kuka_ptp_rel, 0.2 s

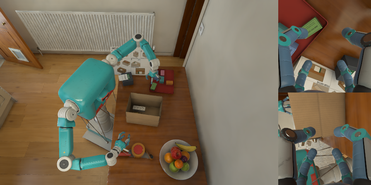R joints 29 59 -33 102 129 -57 151, 425 -182 910, 1 94 -34, -70 -24 -67, 44, tips 0 -29 124, 29 0 123, 0 28 123, -29 0 124. L joints 71 90 -66 116 -81 84 -33, 395 389 949, -1 -1 -100, 25 -97 1, 74, tips 0 44 123, 43 0 123, 0 -43 123, -43 0 123. Torso joints 405. Base. Camera 682 -514 2129, -23 50 -83, 90 44 1

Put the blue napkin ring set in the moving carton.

R: GRIP(43.6)
L: PTP_REL {A1 -6.13, A2 5.72, A3 -0.71, A4 -3.29, A5 0.08, A6 -5.32, A7 -20.03}
L: GRIP(76.7)
